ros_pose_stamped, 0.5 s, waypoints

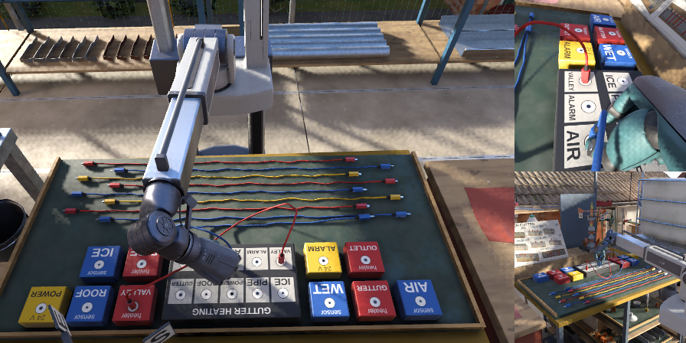R 758 62 80, -40 16 -90, 52 85 -8, 0, tips 16 39 122, 16 63 122, 7 32 69, -8 28 63, -17 31 56. Base. Camera 1146 102 849, -64 4 -77, 6 100 0
pose: {position: {x: 0.7576, y: 0.0616, z: 0.0802}, orientation: {x: -0.271, y: -0.937, z: -0.023, w: 0.219}}
gripper: {position: 0.0000}
thumb: {thumb_x: 0.0161, thumb_y: 0.0392, thumb_z: 0.1217}
index: {index_x: 0.0159, index_y: 0.0626, index_z: 0.1223}
middle: {middle_x: 0.0067, middle_y: 0.0321, middle_z: 0.0694}
ring: {ring_x: -0.0080, ring_y: 0.0284, ring_z: 0.0633}
little: {little_x: -0.0175, little_y: 0.0307, little_z: 0.0561}
base: {forward: 0.0000, left: 0.0000, turn_left: 0.000}

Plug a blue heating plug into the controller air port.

pose: {position: {x: 0.7569, y: 0.0619, z: 0.0798}, orientation: {x: -0.268, y: -0.956, z: 0.004, w: 0.118}}
thumb: {thumb_x: 0.0168, thumb_y: 0.0527, thumb_z: 0.1166}
index: {index_x: 0.0175, index_y: 0.0543, index_z: 0.1200}
middle: {middle_x: 0.0073, middle_y: 0.0324, middle_z: 0.0691}
ring: {ring_x: -0.0077, ring_y: 0.0286, ring_z: 0.0623}
little: {little_x: -0.0160, little_y: 0.0310, little_z: 0.0562}
base: {forward: -0.0001, left: 0.0002, turn_left: -0.001}
